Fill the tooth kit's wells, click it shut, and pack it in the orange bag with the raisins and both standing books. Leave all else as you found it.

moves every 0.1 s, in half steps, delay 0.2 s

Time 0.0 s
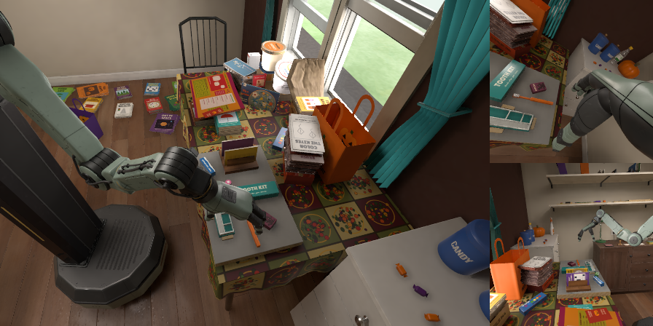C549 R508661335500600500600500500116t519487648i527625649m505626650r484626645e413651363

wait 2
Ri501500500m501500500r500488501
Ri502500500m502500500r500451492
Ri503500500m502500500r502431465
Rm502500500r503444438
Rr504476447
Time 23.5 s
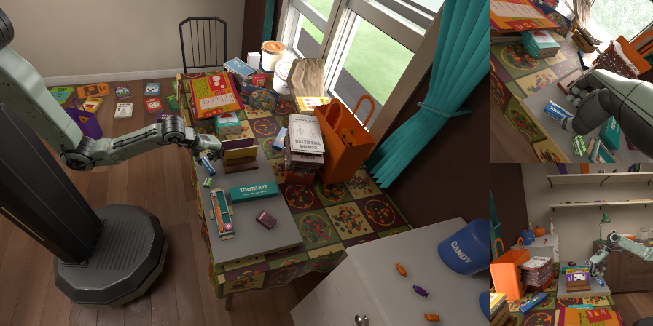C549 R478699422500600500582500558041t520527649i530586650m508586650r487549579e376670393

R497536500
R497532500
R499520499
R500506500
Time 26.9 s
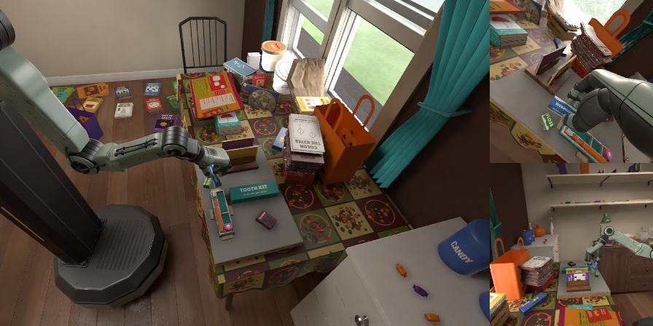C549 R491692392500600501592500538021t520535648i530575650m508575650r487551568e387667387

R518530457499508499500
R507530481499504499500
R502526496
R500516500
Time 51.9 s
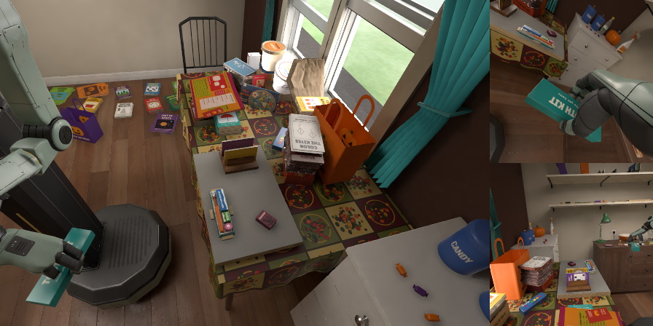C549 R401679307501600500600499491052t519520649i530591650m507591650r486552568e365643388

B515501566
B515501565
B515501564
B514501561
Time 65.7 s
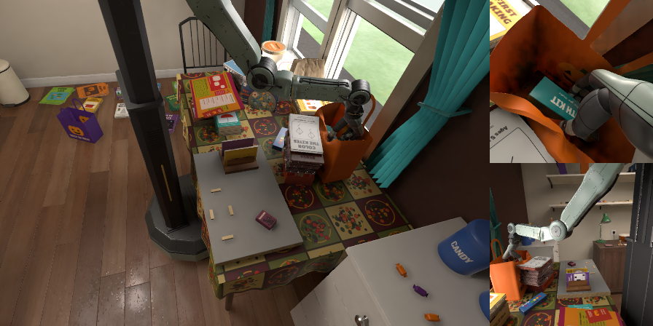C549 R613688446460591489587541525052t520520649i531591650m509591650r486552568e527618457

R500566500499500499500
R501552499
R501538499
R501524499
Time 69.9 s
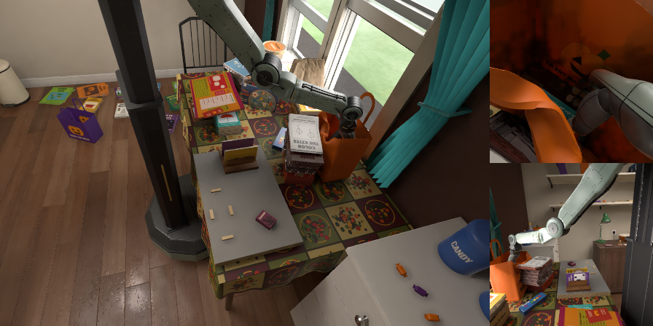C549 R613702446460591488587542525037t520528648i531584649m508584649r487548579e529616457

Rt499501501m500498501r500500496
Rt499494503i501501501r500500497
Rt499493503i501502501m500501502r500501497
Rt499495502i501501501m500500501r500501497
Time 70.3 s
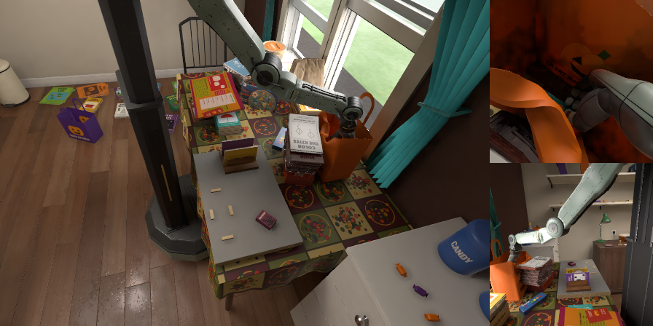C549 R613702446460591488587542525012t521544645i529574648m508575647r487548575e530616456

Rr500501498
Rt500498501r500501500
Rr500500502
R500494500t500499500r500500503
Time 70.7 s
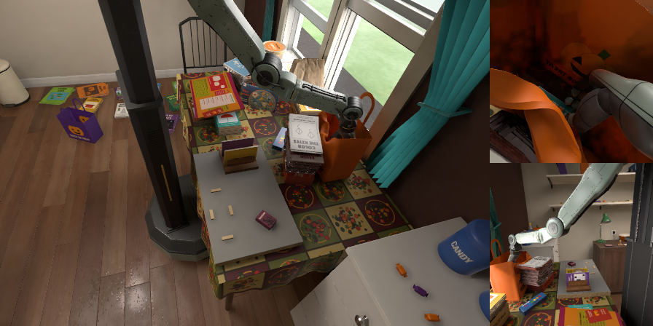C549 R613702446460591488587542525020t520537648i531576649m508575649r486549571e530616457

R500476500t500499500i500501501m500501501r500499504
R499452501t500498500i500502501m500503501r500499505
R499424501500500497500i500503500r500499506
R497406500t500498500i500502500m500502500r500500504
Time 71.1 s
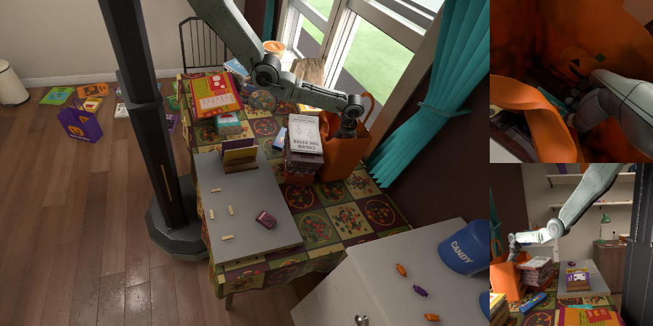C549 R613696446460591488587542525023t520535648i531577650m508576650r487549576e528618457

R497398500503500497500m500501500
R500392500503500495500
R501388499504500489500
R501384499505500485500
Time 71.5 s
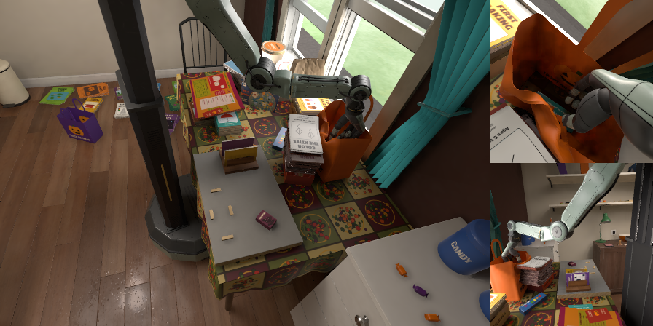C549 R613677446464593489589538526026t519533648i531579650m508578650r487548580e525620457

R500380500507500481500
R500378503509500476500
R501380504510500475500
R500382506510500475500
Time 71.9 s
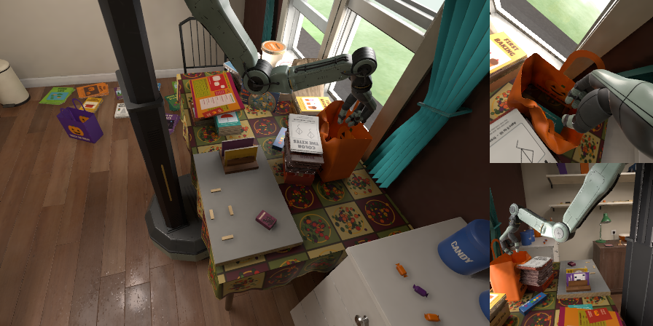C549 R614649447480598493594521527027t519533648i531579650m508578650r487549580e522622455

R500386506509500474500
R500398506509500476500
R498426504507500483500
R500454503505500490500
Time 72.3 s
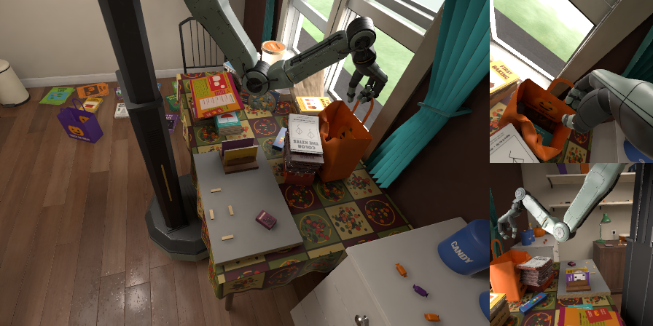C549 R615627448498600499596502528027t519533648i531579650m508578650r487549580e522622454

R501480501502500496500
R503494500
hold
hold
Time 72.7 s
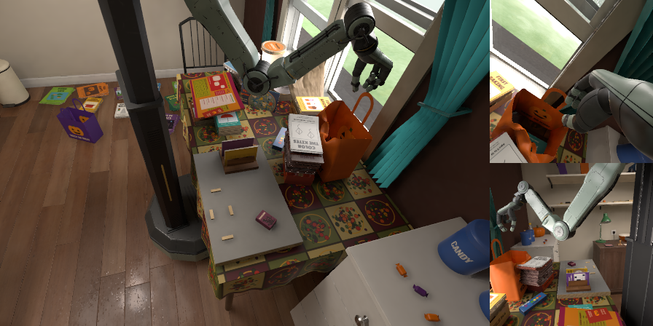C549 R615618449505600501596495528027t519533648i531579650m508578650r487549580e523621452

hold
hold
R475502490506504495500
R449506481512510487500
R422510470517514480500
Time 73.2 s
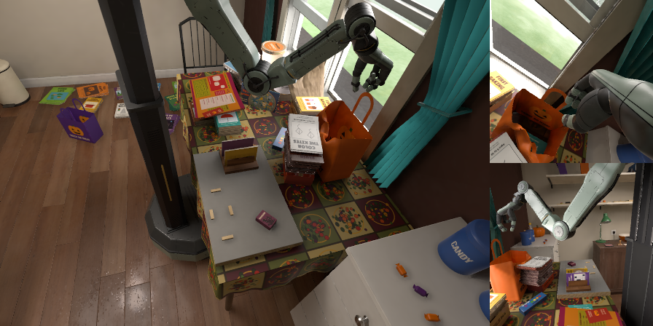C549 R614618449505600502596494527027t519533648i531579650m508578650r487549580e523620452

R406510463521516476500
R399514461524520476500
R402520464524522479500
R406524469522522480500
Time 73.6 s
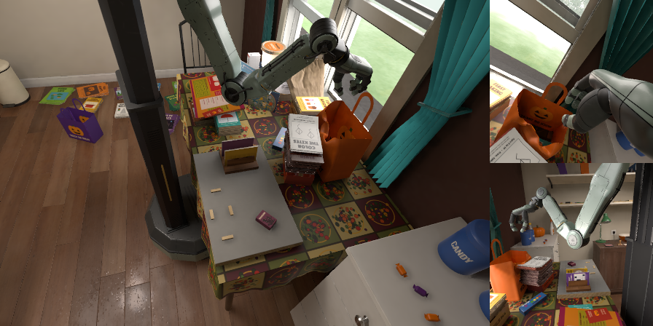C549 R598620442522596514596476514027t519533648i531579650m508578650r487549580e505632451

R410530473521524484500
R411538478519528491500
R411546480519530494500
R414556485517534498500
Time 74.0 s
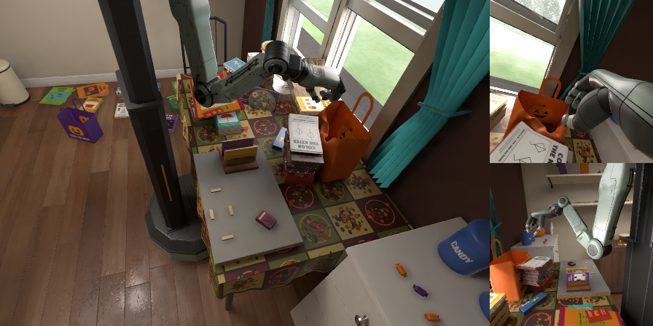C549 R578625436539589523592462492027t519533648i531579650m508578650r487549580e478642458

R418564489515538505500
R421568492515540508500
R421572492515540508500
R418578492516542509500
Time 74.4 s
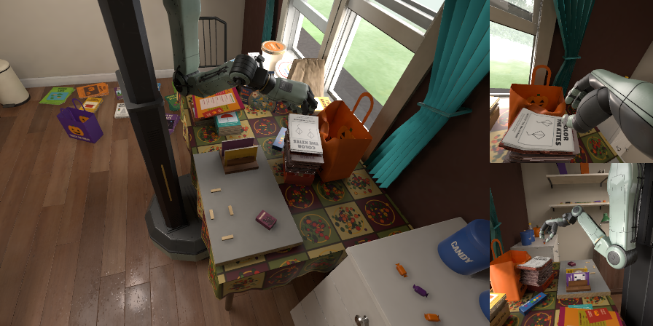C549 R558639433546586523585465459027t519533648i531579650m508578650r487549580e450643480

R413582492518546511500
R408584493519548512500
R404588494519550512500
R403590493518552514500
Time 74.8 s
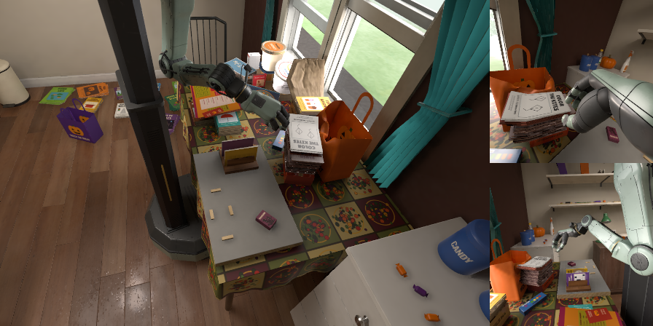C549 R541654431547586520570477433027t519533648i531579650m508578650r487549580e437638496

R404590491518550514500
R410584492518546514500
R431566494514536509500
R456546496508524506500
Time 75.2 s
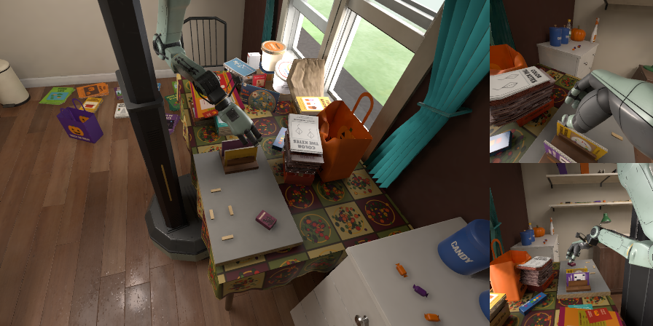C549 R521673429547587515542493410027t519533648i531579650m508578650r487549580e428628514

R479524497502512506500
R492508499
hold
hold
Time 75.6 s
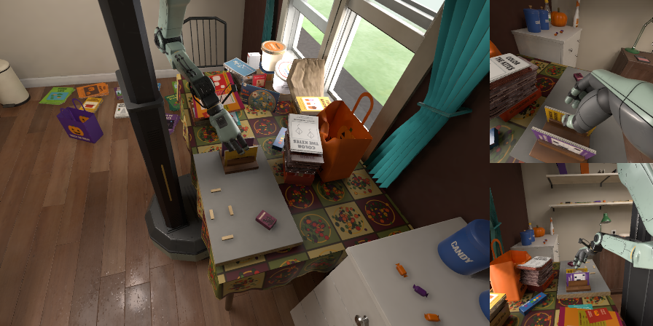C549 R513681429545588513528500404027t519533648i531579650m508578650r487549580e428624521

R500502500
hold
hold
hold
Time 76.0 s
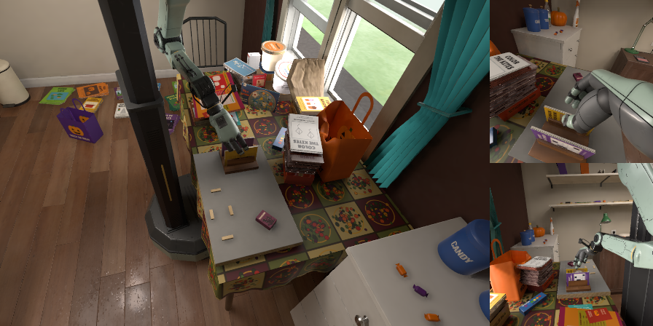C549 R512681429545588513528500404027t519533648i531579650m508578650r487549580e428624521

hold
R500516500t500501500i500499500m500499500
R500532500t500505499i500497499m500498499r500500499
R500536500t500501500i500499500m500499500r500500499
R499532501r500499500
R499520501r500500501
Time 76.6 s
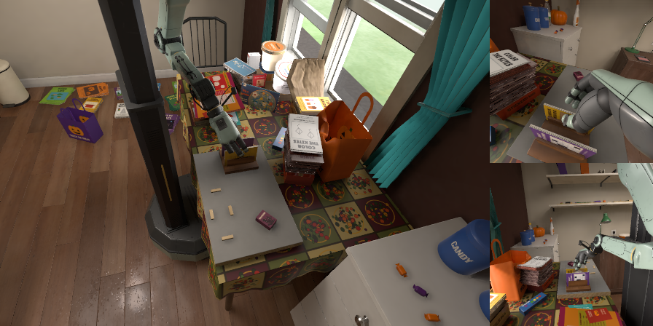C549 R512686429545588513528500404022t520536648i531577650m508577649r487549579e428624520

hold
hold
R500498500500498500500t500501500i500498500m500498500
Rt500504500i500495500m500495500
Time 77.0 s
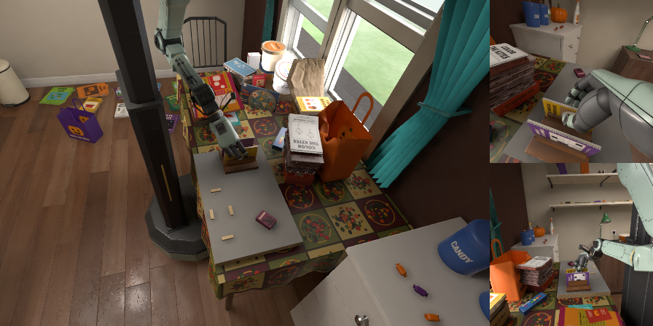C549 R512689429545588513528500404024t519535648i531578650m508577650r487548580e429625520

Ri500495500m500495500
Rt500503500i500494500m500495500
R500500500t500503500i500494500m500495500
Rt500503500i500494500m500495500
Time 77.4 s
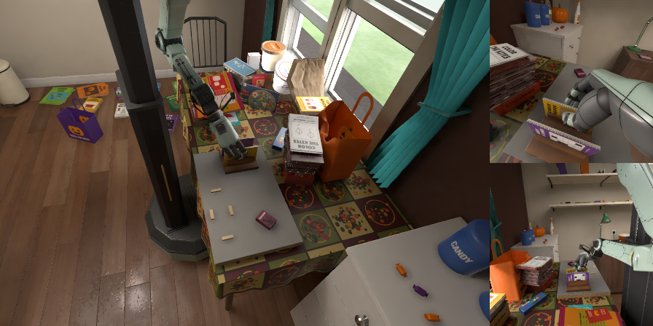C549 R512689429545588513529500404017t519538648i531573650m508573650r487548580e429625521

Rt500503501i500494500m500495500
Rt500503501i500494500m500495500
Rt500505500m500495500
Rt500504499i499497499m500499499
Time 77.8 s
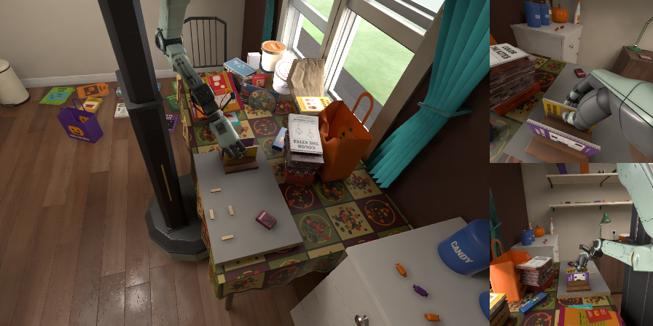C549 R512689429545588513529500404006t520541649i531565651m508566650r487548580e429625521

Rt501511496i498494497m500496497r500500497
Rt502518494i498491496m499493496r500500496
Rt502520493i498490496m499492496
Rm499491496r500500496
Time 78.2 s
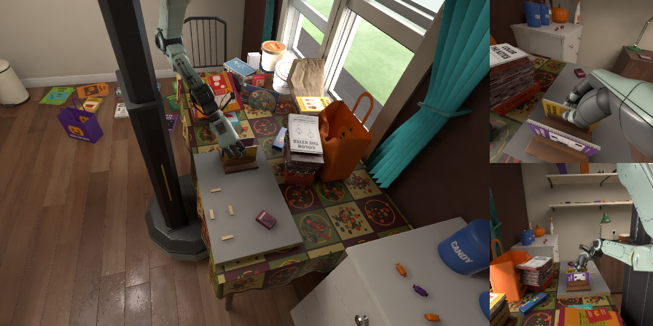C549 R512689429545588513529500404003t520543649i531564650m508565650r487549579e429625521

Ri497490496
Rr500500497
Rr500501497
hold
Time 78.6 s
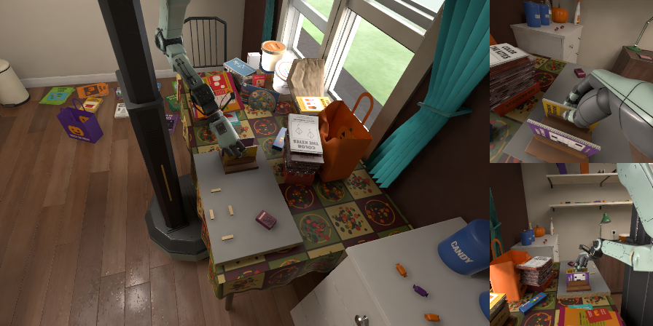C549 R512689429545588513529500404001t520544649i531563650m508564649r487549574e429625521

R500496500r500501497
R500480500
R500460500r500501497
R500444500
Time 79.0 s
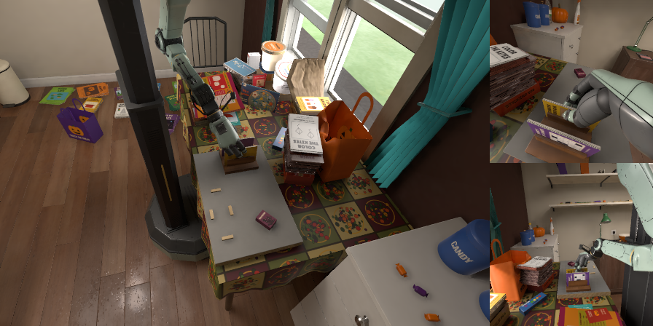C549 R512688429545588513529500404001t519544649i530564650m508564649r486550570e429624521

R504434502501498499500
R517428507503490495500
R533424511506480492500
R553418515508466488500
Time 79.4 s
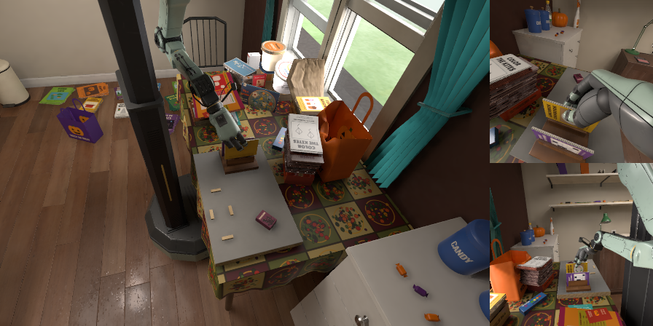C549 R513675429546588514530500405001t519544649i530564650m508564650r486551568e429624522

R567412521509456484500
R574408523511452482500
R575408524512452481500
R574410523512452481500
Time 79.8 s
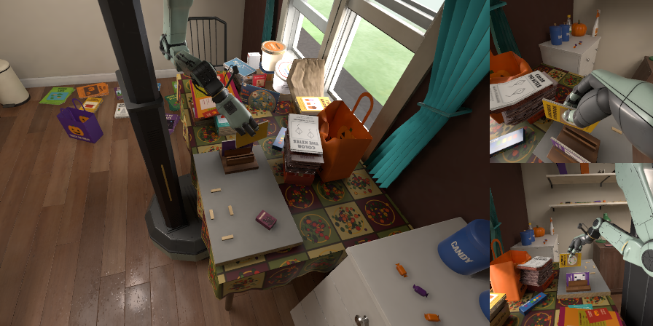C549 R525657434548582531554501416001t519544649i530564650m508564650r486551568e438633510

R571414523511454482500
R571416523511454482500
R570418521511456482500
R568418520511458482500
